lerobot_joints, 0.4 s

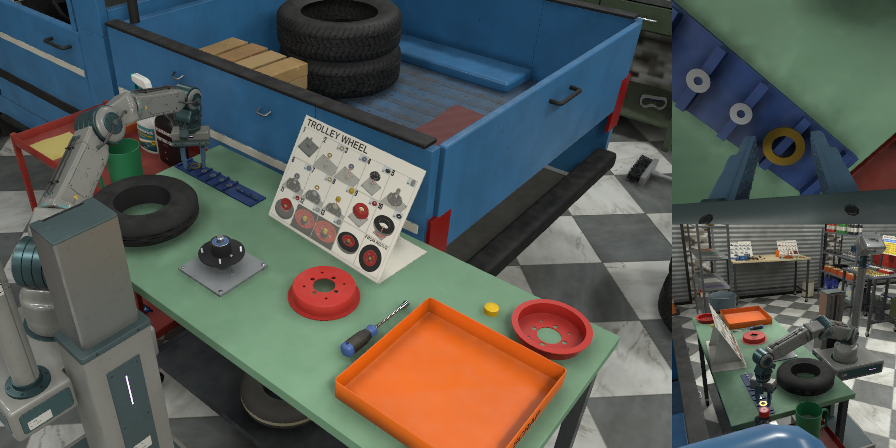R joints 53 61 -30 49 27 75 -34, 352 -622 904, 0 0 -100, 68 74 0, 45. Torso joints 474. Base. Camera -1186 436 1939, 55 -61 -57, -74 -67 1
{"j1.pos": 53.1, "j2.pos": 60.5, "j3.pos": -30.1, "j4.pos": 49.4, "j5.pos": 26.8, "j6.pos": 75.5, "j7.pos": -33.6, "grip.pos": 41, "t1.pos": 474.0, "forward.pos": 0.0, "left.pos": 0.0, "turn_left.pos": 0.0}

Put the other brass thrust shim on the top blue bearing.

{"j1.pos": 53.2, "j2.pos": 60.6, "j3.pos": -30.1, "j4.pos": 49.1, "j5.pos": 26.8, "j6.pos": 75.6, "j7.pos": -33.6, "grip.pos": 28, "t1.pos": 474.0, "forward.pos": 0.0, "left.pos": 0.0, "turn_left.pos": 0.0}
